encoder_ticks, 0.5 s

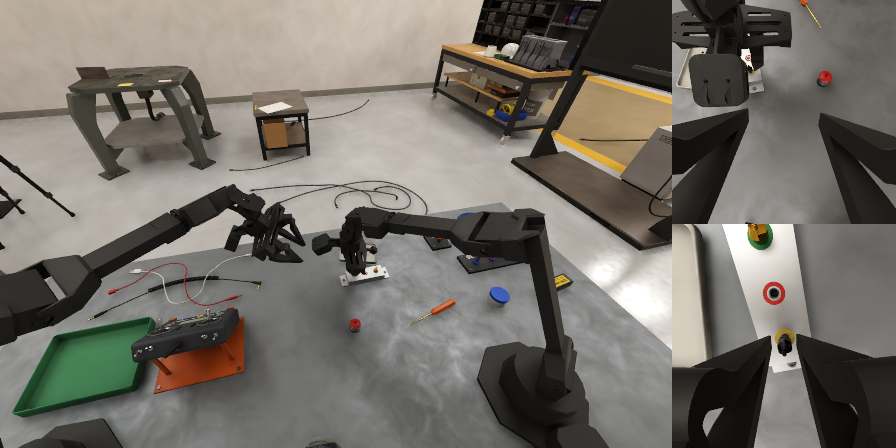R joints 42 31 81 -1 69 -43, 423 -153 40, 1 -2 -100, -100 9 -1, 18. L joints 46 26 66 32 67 118, 378 -3 198, -10 -60 -79, -98 18 -1, 50. Camera -77 -14 676, 74 -13 -66, -17 -99 0
2521,2398,2970,2037,2828,1559,18,2571,2349,2794,2417,2810,3388,50

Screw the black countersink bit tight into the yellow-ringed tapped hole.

2523,2394,2976,2037,2825,885,18,2571,2349,2794,2417,2810,3388,50
